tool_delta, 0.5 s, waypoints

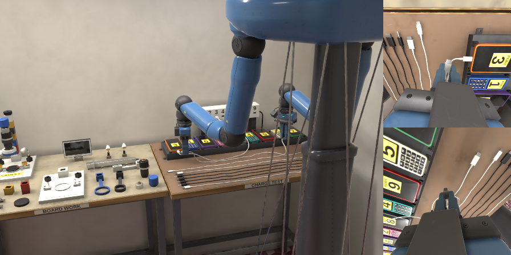R 429 705 1802, 1 100 0, 77 0 -64, 11. L -47 724 1696, 0 100 -1, -7 1 100, 15. Base. Camera 1608, -1 34 94, 100 3 0

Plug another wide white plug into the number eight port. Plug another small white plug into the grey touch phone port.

R405419494500500435489 L446535485500499523485 B500500500
